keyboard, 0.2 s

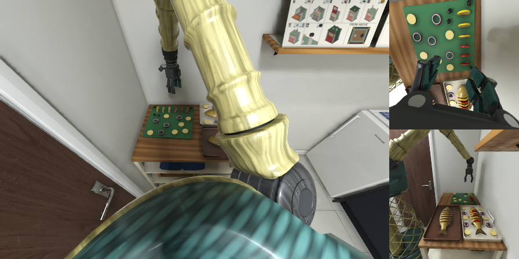R -133 515 785, 0 100 0, 43 0 90, 68. Base. Head -40 51. Camera 790, 0 77 64, 100 0 0

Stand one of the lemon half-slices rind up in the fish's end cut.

> a29 f24 w25 q5
